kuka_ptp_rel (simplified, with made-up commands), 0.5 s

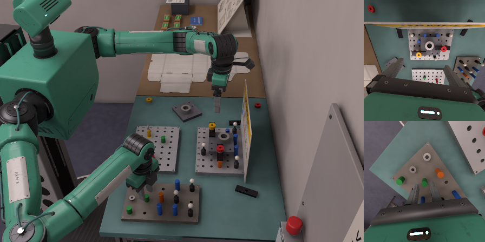R joints 76 58 -77 125 -96 95 86, 465 -253 920, 0 0 -100, 34 94 0, 29. L joints 88 16 -63 78 82 -116 59, 651 67 1098, 0 0 -100, 0 -100 0, 110. Torso joints 593. Camera 790 -939 1886, -20 72 -66, 97 24 -3

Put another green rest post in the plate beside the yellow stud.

R: PTP_REL {A1 -1.38, A2 -0.20, A3 -0.67, A4 -0.15, A5 -1.67, A6 -1.09, A7 0.01}
